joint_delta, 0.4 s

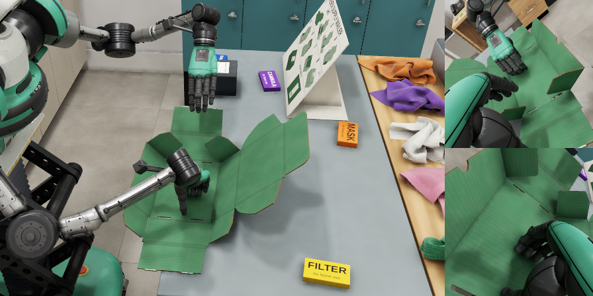R joints 43 27 -36 91 71 -83 -52, 488 -67 817, -1 0 -100, 4 100 0, 52, tips 15 13 124, 21 80 125, 4 81 125, -13 81 122, -28 83 110. L joints 53 44 -26 96 91 -98 -51, 483 198 964, -1 -1 -100, -2 100 -1, 96, tips 18 10 124, 21 -106 124, 4 -107 125, -13 -107 122, -29 -104 102. Torso joints 235. Base. Camera 638 -1042 1719, -5 80 -60, 100 8 2

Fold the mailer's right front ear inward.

R494498496481499505486506t499496501i500500500m499506503r500500500l500500500 L510471479502479511523479t497486500i500517501m500513500r500513500l501508504 T499 B500500500
